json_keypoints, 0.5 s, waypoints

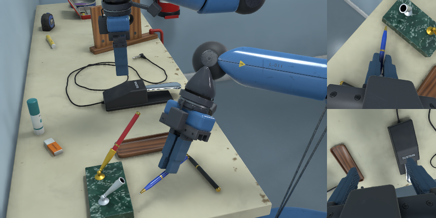R 606 -251 165, 0 0 -100, -14 -99 0, 94. L 564 41 61, 47 29 -84, 50 -87 -2, 10. Camera 705 582 542, -20 -82 -53, -97 25 -2
{"right": {"points": [605.9, -251.5, 284.6, 613.8, -194.7, 164.7, 598.2, -307.6, 164.4]}, "left": {"points": [507.5, 6.6, 160.8, 571.1, 28.4, 60.2, 556.2, 54.1, 60.8]}}

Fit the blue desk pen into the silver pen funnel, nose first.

{"right": {"points": [606.4, -251.2, 284.3, 614.3, -194.5, 164.5, 598.7, -307.5, 164.2]}, "left": {"points": [532.6, 39.0, 214.0, 569.9, 47.5, 99.8, 564.6, 66.8, 101.2]}}
